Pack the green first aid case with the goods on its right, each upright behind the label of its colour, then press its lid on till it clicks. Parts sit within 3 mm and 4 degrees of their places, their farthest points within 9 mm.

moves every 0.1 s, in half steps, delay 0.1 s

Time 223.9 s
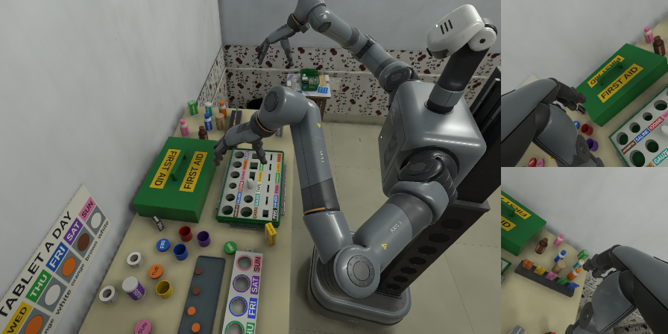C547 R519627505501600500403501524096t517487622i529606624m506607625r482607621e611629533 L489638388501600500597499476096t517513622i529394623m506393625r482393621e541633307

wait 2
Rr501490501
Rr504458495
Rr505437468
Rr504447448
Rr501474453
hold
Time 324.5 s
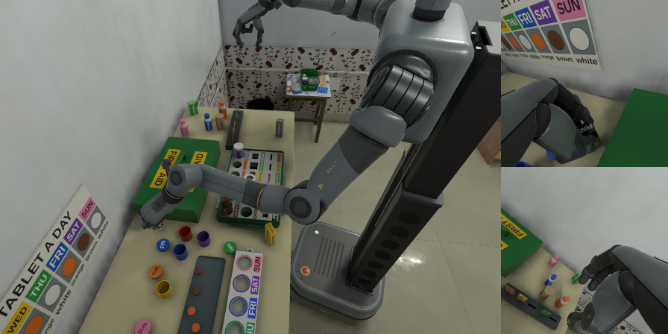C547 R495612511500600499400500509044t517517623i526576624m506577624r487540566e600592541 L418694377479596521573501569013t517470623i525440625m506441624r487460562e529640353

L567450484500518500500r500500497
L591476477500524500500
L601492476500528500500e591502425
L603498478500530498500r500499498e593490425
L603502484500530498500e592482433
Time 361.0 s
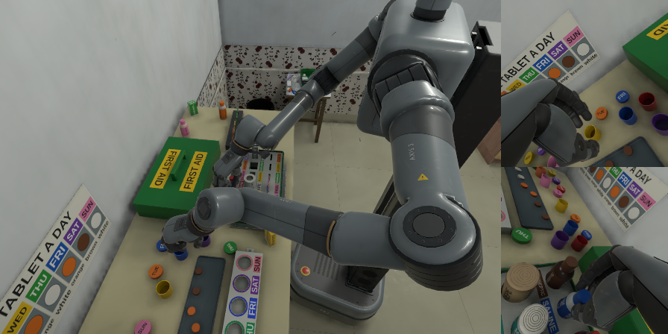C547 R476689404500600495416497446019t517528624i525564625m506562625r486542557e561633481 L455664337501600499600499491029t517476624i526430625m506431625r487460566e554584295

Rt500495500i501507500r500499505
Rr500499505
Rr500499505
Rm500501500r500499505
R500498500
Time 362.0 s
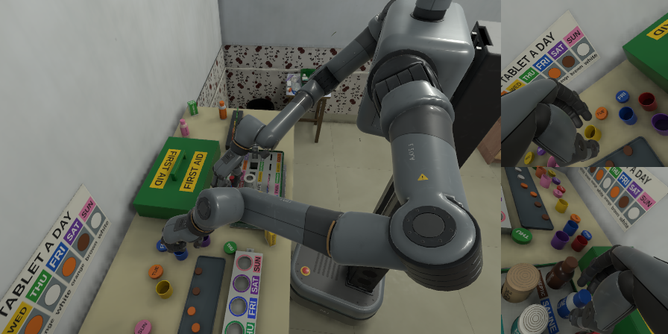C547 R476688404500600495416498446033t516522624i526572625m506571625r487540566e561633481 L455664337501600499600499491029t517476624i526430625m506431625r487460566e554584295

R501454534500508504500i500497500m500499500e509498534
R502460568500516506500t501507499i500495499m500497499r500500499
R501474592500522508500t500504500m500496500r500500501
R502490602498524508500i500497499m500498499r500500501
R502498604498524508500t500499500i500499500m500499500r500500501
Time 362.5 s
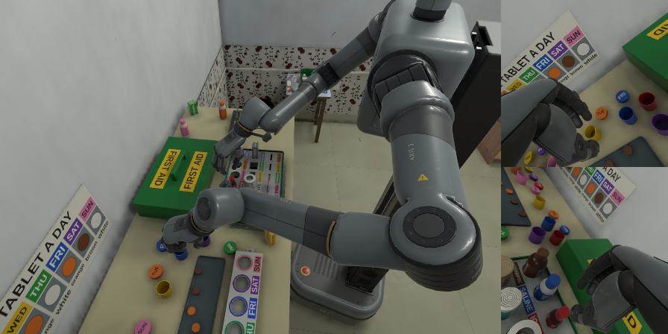C547 R476678419494600495410493457023t517528623i525566624m506567624r487540566e566634492 L455664337501600499600499491029t517476624i526430625m506431625r487460566e554584295

R500498604500524510500t500501500
R500498604502524510500t501505499i500498500m500498500r500500498
R500500604500524510500t501500500i500501500m500501500r500500499
R500500604500524510500t500503500i500498500m500498500e549502536
R502500604500524508500t499497501i500501501m500500501r500500501e545500534
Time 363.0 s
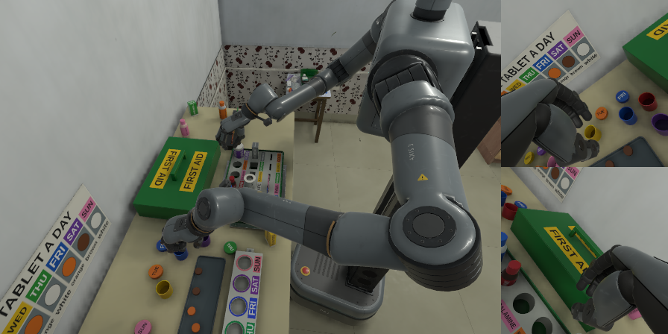C547 R476678448484599496404484479020t517530623i525565624m506567624r487540566e581637504 L455664337501600499600499491029t517476624i526430625m506431625r487460566e554584295

R500500604500526508500i500501500e545500526
R500500602500526510500t500498500
R501500588500520508500
R501504572500516506500
R500510552500514506500
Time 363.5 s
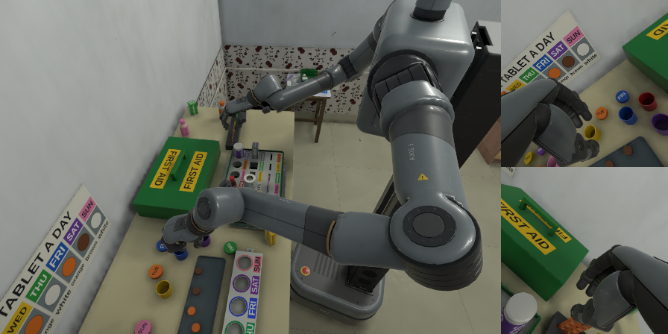C547 R476678475476597499403476501022t517528623i525566624m506566625r487540567e593637510 L455664337501600499600499491029t517476624i526430625m506431625r487460566e554584295

R501516530
R499512514
R500506504502502500500
hold
hold
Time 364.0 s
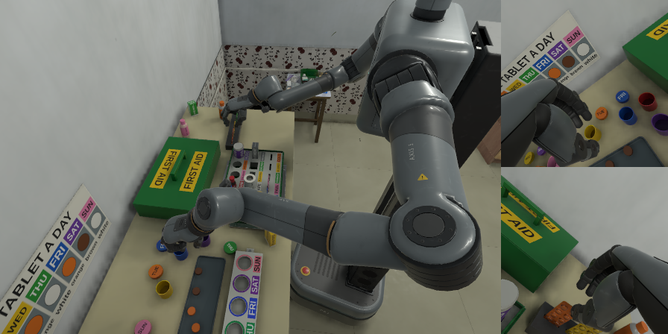C547 R476680481474597501404474506022t517528623i525566624m506566625r487540567e596638510 L455664337501600499600499491029t517476624i526430625m506431625r487460566e554584295

R502512498498500500500
R502526498t500502500i500498500m500496499
R502534500t500504500i500496500m500494499
R500534500t500504500m500495500
R500532500t500504500i500496500m500496500
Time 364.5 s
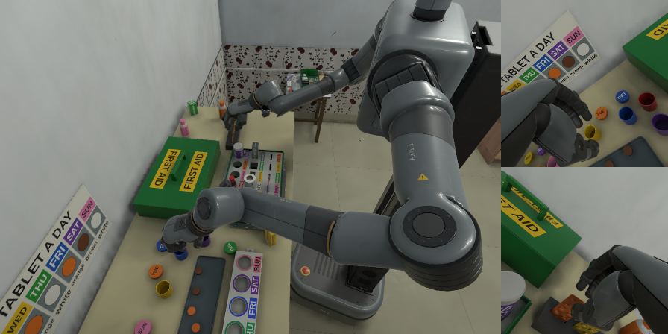C547 R476686481474597500404474506017t517530623i525564624m506562624r487540567e597639508 L455664337501600499600499491029t517476624i526430625m506431625r487460566e554584295

R500528500t500504500i500496500m500496500
Ri500496500m500495500
R500506500t500504500i500496500m500495500
R500500500t500504500i500496500m500495500
Rt500504500i500496500m500495500
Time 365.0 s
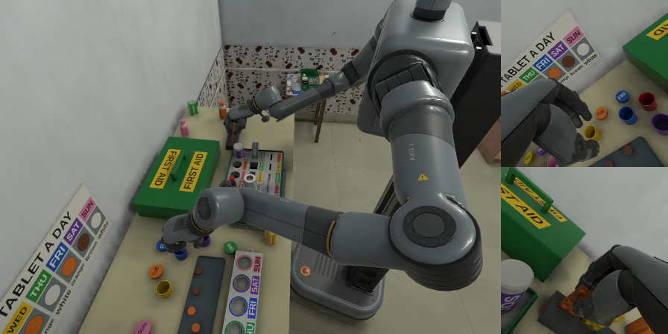C547 R476691481474597500404474506005t517535623i525558624m506556625r487540567e597641506 L455664337501600499600499491029t517476624i526430625m506431625r487460566e554584295

Rt500504500i500495500m500499500
Rt500504500i500495500m500501500
Rt500501500i500500499m500498499
Rt500504498i500499498m500496498r500500499
R500498500t501508497i500497498m500494498r500500497
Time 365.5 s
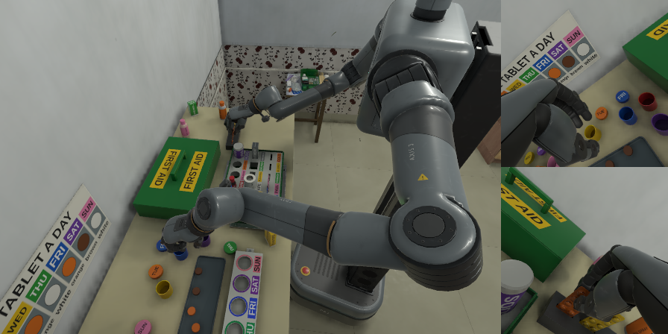C547 R476691481474597500404474506000t517538624i524554625m506554625r487540567e597640506 L455664337501600499600499491029t517476624i526430625m506431625r487460566e554584295

R504482500
R506458500r500500497e503488520
R510434500t501506498r500500497e503482530
R514416497t501505498r500500497e505480532
R528414487498500498500t501506498i500496499r500500497e513482530
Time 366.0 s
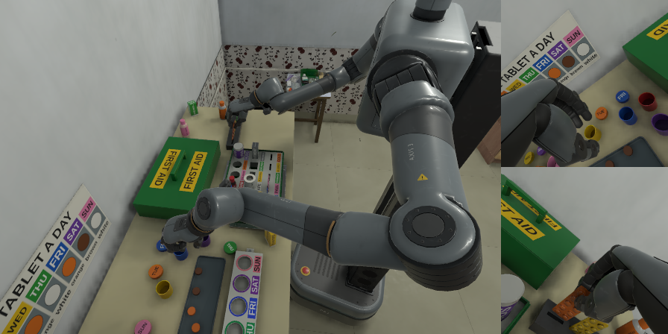C547 R478680481474597500404474506000t517540623i524554624m506552625r487540562e598638510 L455664337501600499600499491029t517476624i526430625m506431625r487460566e554584295

R545424476494500496500t501508498r500500497e521484525
R563446462492498494500t501508497m500496498
R576466453490498492500t501509497i500495498r500501497
R582480447488498490500m500495498
R584486447486498490500
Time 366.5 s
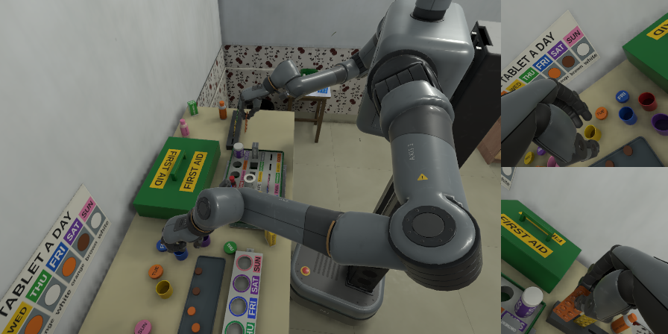C547 R493664472479597494402479507000t517540623i524554624m506552624r487541558e605635515 L455664337501600499600499491029t517476624i526430625m506431625r487460566e554584295

R582490445486498492500r500501499
R578498449488498492500
R566520456490498492500e544500492
R545542470494498494500
R523560485496498498500t501507498i500496499m500496498r500501500
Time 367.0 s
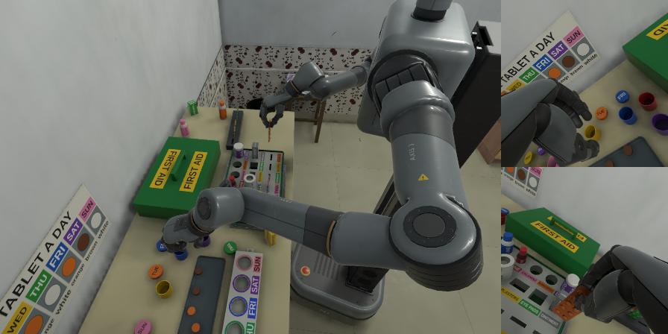C547 R514665458486598483401487507000t517540623i524554624m506552625r487542557e619637512 L455664337501600499600499491029t517476624i526430625m506431625r487460566e554584295

R506570496t501505498m500497498
R500560500
R500544500
R502524500i500497499m500498499
hold
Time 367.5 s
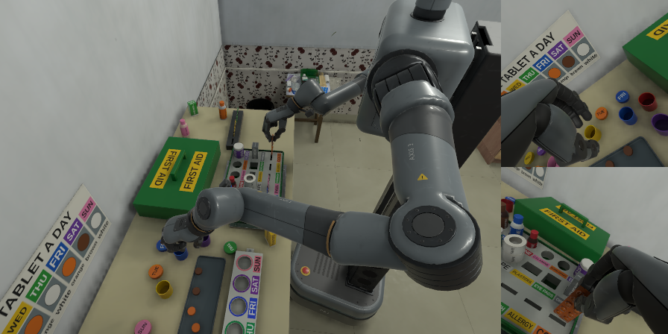C547 R516680457486597482401488507000t517539623i524554624m506551624r486543557e625638508 L455664337501600499600499491029t517476624i526430625m506431625r487460566e554584295

R500500500
hold
hold
R500504500498494502500
R498508502496490502500
R498508504494490504500
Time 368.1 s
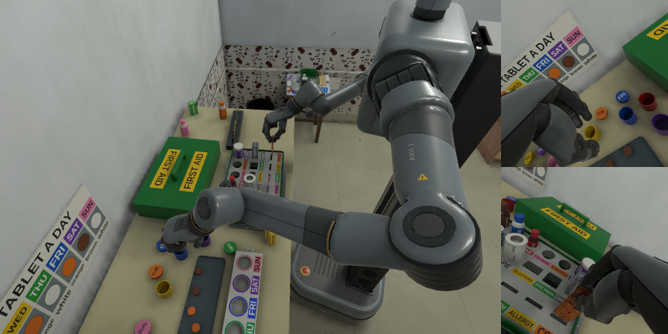C547 R516680457486597482401487506000t517539623i524554624m506552624r486543557e625638509 L455664337501600499600499491029t517476624i526430625m506431625r487460566e554584295

R500508504494490504500
R502510502
R500510502
R500506504
R500502508
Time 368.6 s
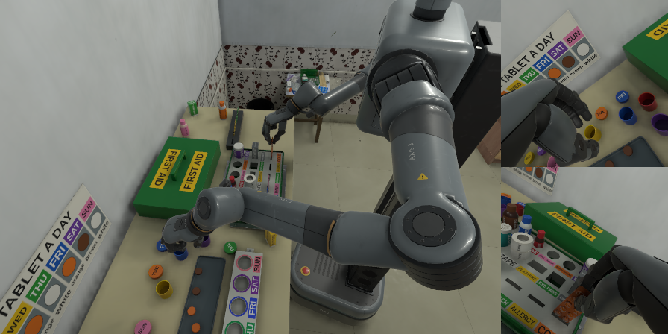C547 R515683457485596477401485499000t517539623i524554624m506552624r486543557e625636512 L455664337501600499600499491029t517476624i526430625m506431625r487460566e554584295

R498502508
R496502506
R496504502502500500500
R496506498504500500500
R498506494506502500500
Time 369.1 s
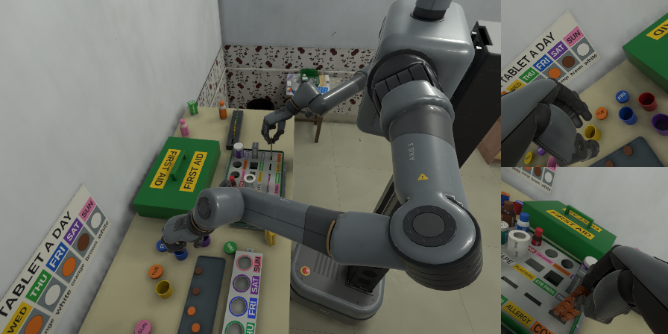C547 R515684459486596477401485499000t517539623i524554624m506552624r486543557e625635512 L455664337501600499600499491029t517476624i526430625m506431625r487460566e554584295

R500506492506504500500
R500508492506504500500
R500510490508504498500
R502510492508504498500
R500508492508504500500
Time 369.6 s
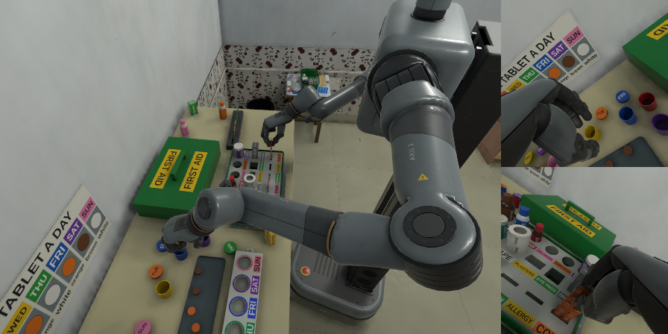C547 R514686457486598484401485501000t517539623i524554624m506552624r486543557e624639508 L455664337501600499600499491029t517476624i526430625m506431625r487460566e554584295

R500508492508502500500
R500508492508500498500
R502508494508500496500
R500508494506500494500
R500508494506500492500
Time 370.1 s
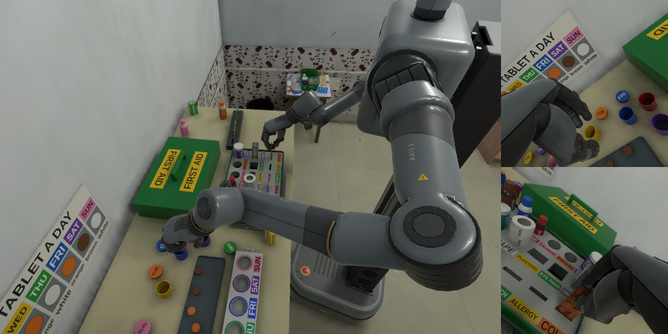C547 R515688455487599491401487502000t517539623i524554624m506552624r486543557e623641504 L455664337501600499600499491029t517476624i526430625m506431625r487460566e554584295

R502508496504500492500
R502506498
R500504500500500498500
hold
hold
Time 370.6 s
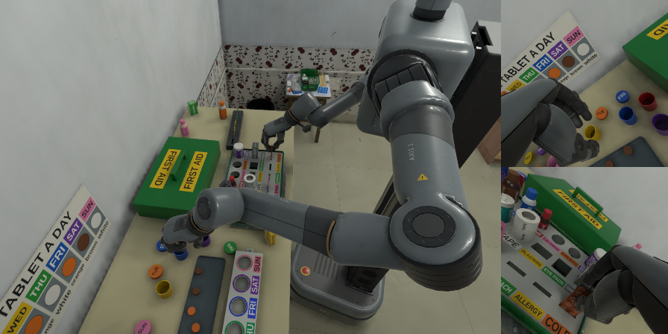C547 R515690454492599494400492501000t517540623i524554624m506552624r486543557e621642503 L455664337501600499600499491029t517476624i526430625m506431625r487460566e554584295

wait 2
R498500500t500504499
Rt500501500i500499500m500499500
Rt500499500i500501500m500501500
Rt500499500i500502500m500502500
Rt500498500i500502500m500502500
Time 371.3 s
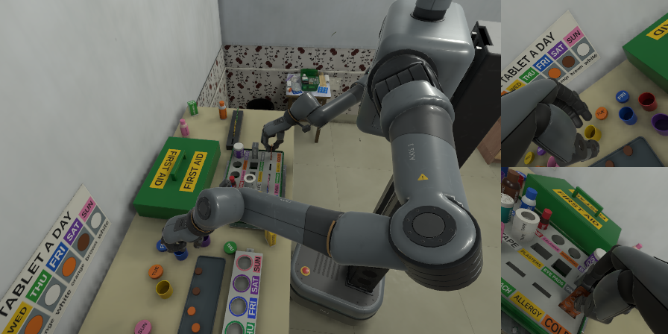C547 R515690454492599494400492501000t517539623i524554625m506552625r486543557e620642503 L455664337501600499600499491029t517476624i526430625m506431625r487460566e554584295

Rt500498500i500503500m500503500
Rt500494500i501506500m500507500r500499501
Rt500494500i501507500m500509500r500499505
Rr500497507
Rr500498507
